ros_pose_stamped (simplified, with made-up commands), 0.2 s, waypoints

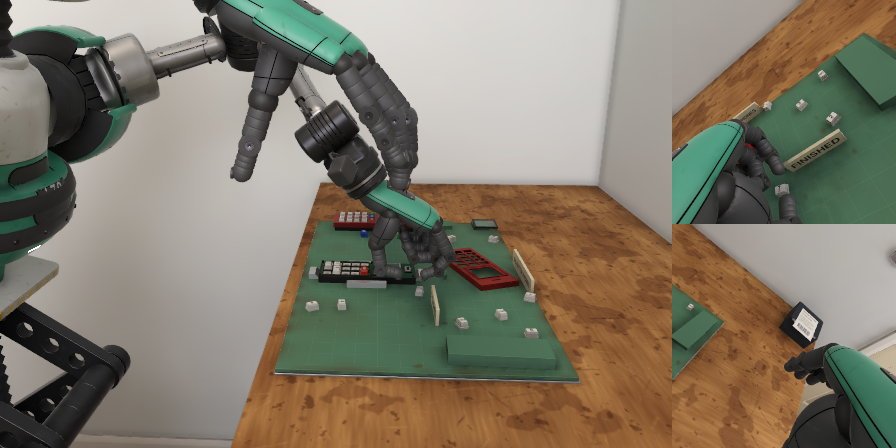R 496 -249 256, 0 0 -100, 100 0 0, 96, tips 15 -12 123, 21 106 124, 4 106 125, -13 107 122, -28 104 102. L 585 63 34, 2 0 -100, -100 -5 -2, 10, tips 17 -29 106, 18 -65 108, 7 -43 74, -10 -40 66, -22 -39 59. Base. Camera 540 -726 365, -6 95 -31, 100 7 0
right_pose: {position: {x: 0.4963, y: -0.2489, z: 0.2556}, orientation: {x: 0.707, y: 0.707, z: 0.000, w: 0.000}}
right_gripper: {position: 0.0960}
right_thumb: {thumb_x: 0.0149, thumb_y: -0.0120, thumb_z: 0.1231}
right_index: {index_x: 0.0211, index_y: 0.1056, index_z: 0.1242}
right_middle: {middle_x: 0.0039, middle_y: 0.1063, middle_z: 0.1253}
right_ring: {ring_x: -0.0125, ring_y: 0.1067, ring_z: 0.1216}
right_little: {little_x: -0.0282, little_y: 0.1043, little_z: 0.1022}
left_pose: {position: {x: 0.5853, y: 0.0626, z: 0.0342}, orientation: {x: -0.725, y: 0.689, z: -0.007, w: 0.008}}
left_gripper: {position: 0.0104}
left_thumb: {thumb_x: 0.0174, thumb_y: -0.0288, thumb_z: 0.1061}
left_index: {index_x: 0.0179, index_y: -0.0650, index_z: 0.1080}
left_middle: {middle_x: 0.0066, middle_y: -0.0433, middle_z: 0.0744}
left_ring: {ring_x: -0.0102, ring_y: -0.0401, ring_z: 0.0657}
left_little: {little_x: -0.0217, little_y: -0.0391, little_z: 0.0594}
base: {forward: 0.0000, left: 0.0000, turn_left: 0.000}

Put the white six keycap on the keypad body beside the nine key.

right_pose: {position: {x: 0.4961, y: -0.2488, z: 0.2555}, orientation: {x: 0.707, y: 0.707, z: 0.000, w: 0.000}}
left_pose: {position: {x: 0.6272, y: 0.0353, z: 0.0342}, orientation: {x: -0.718, y: 0.696, z: -0.018, w: 0.017}}
left_gripper: {position: 0.0100}
left_thumb: {thumb_x: 0.0174, thumb_y: -0.0286, thumb_z: 0.1062}
left_index: {index_x: 0.0179, index_y: -0.0646, index_z: 0.1080}
left_middle: {middle_x: 0.0058, middle_y: -0.0436, middle_z: 0.0732}
left_ring: {ring_x: -0.0103, ring_y: -0.0408, ring_z: 0.0650}
left_little: {little_x: -0.0216, little_y: -0.0391, little_z: 0.0593}
base: {forward: -0.0003, left: 0.0006, turn_left: 0.001}
